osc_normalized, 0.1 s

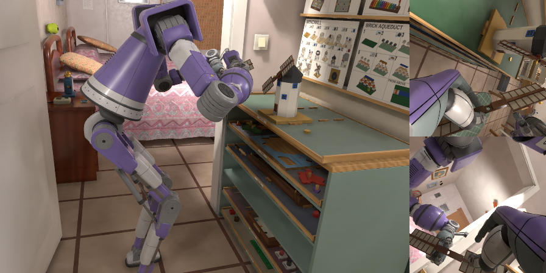R 370 8 1027, 43 79 -43, -21 56 80, 14, tips 15 26 123, 16 67 125, 6 43 73, -10 40 66. L 378 110 966, -38 -92 12, -43 29 85, 2, tips 16 -35 124, 16 -59 125, 7 -45 63, -10 -43 55. Base. Camera -168 -1327 1235, 29 89 -35, 96 -29 5

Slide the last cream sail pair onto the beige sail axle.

[-0.019, 0.036, -0.041, 0.079, -0.050, 0.008, 0.74, 0.000, 0.000, 0.000, 0.000, 0.000, 0.000, 0.000, 0.000, 0.000, 0.000, 0.000, 0.000, -0.024, -0.019, 0.006, -0.029, 0.055, -0.012, 0.99, 0.000, 0.000, 0.000, 0.000, 0.000, 0.000, 0.000, 0.000, 0.000, 0.000, 0.000, 0.000, 0.000, 0.000, 0.000]
